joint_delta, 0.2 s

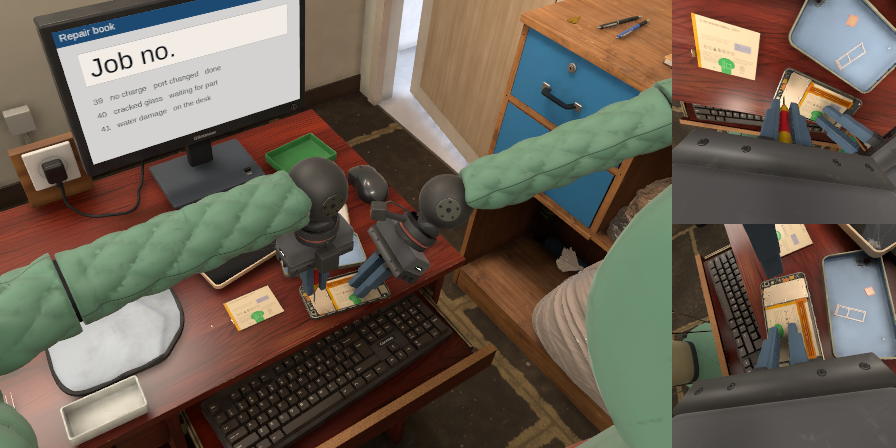R joints 86 62 -120 121 97 -24 -37, 605 -192 21, 12 66 -74, 99 -17 0, 13. L joints 71 20 -89 108 70 -90 -92, 622 -112 58, 0 0 -100, -1 -100 0, 13. Torso joints 658. Base. Camera 95 211 824, 58 -40 -71, -53 -85 4

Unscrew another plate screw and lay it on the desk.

R499497497498494501506501 L528501471502520530224487 B500500500
